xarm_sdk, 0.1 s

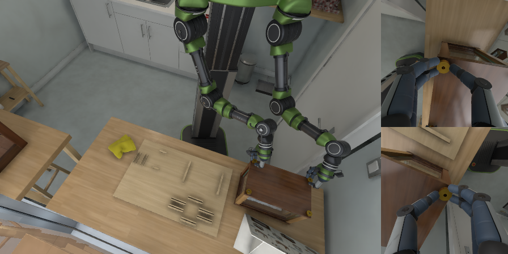R 549 146 1068, -1 0 -100, -99 -15 1, 16, tips 0 -18 144, 12 15 146, -12 16 146. L 654 417 1070, 0 1 -100, 96 -28 -1, 18, tips 0 18 145, 12 -17 146, -12 -17 146. Base. Camera 973 -274 2038, -55 7 -83, 3 100 6
right.set_servo_cartesian([548.7, 145.6, 1068.3, 179.5, -0.2, -81.5])
right.set_gripper_position(108)
right.move_thumb(0.0, -17.6, 144.2)
right.move_index(11.5, 15.2, 146.0)
right.move_middle(-11.5, 15.9, 145.7)
left.set_servo_cartesian([654.5, 417.3, 1069.6, -179.6, -0.3, 73.6])
left.set_gripper_position(121)
left.move_thumb(0.0, 17.6, 144.8)
left.move_index(11.5, -17.5, 145.7)
left.move_middle(-11.5, -17.3, 145.9)
base.move(0.0, 0.0, 0.0)

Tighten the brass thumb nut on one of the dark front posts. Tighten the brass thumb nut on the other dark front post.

right.set_servo_cartesian([549.2, 145.8, 1069.5, 180.0, -0.2, -113.1])
right.set_gripper_position(7)
right.move_thumb(0.0, -0.2, 136.9)
right.move_index(11.5, 2.3, 141.1)
right.move_middle(-11.5, 2.5, 140.9)
left.set_servo_cartesian([654.4, 417.8, 1069.9, -179.8, 0.0, 42.0])
left.set_gripper_position(9)
left.move_thumb(0.0, -0.8, 136.4)
left.move_index(11.5, -4.7, 140.8)
left.move_middle(-11.5, -4.4, 140.9)
